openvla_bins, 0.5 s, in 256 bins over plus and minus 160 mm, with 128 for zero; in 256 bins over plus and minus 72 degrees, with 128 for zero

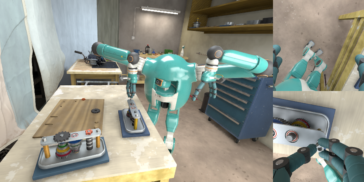R -35 27 920, -7 94 35, -41 -34 84, 1, tips 0 -11 145, 12 8 146, -12 7 146. L 373 31 791, -7 93 36, -90 10 -43, 126, tips 0 75 145, 12 -74 147, -12 -74 147. Base. Camera 503, 7 -93 -36

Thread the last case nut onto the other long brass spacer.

126 136 130 128 128 128 0 128 128 128 128 128 128 128 128 128 128 128 128 128 128 128 255 128 128 128 128 128 128 128 128 128 128 128 128
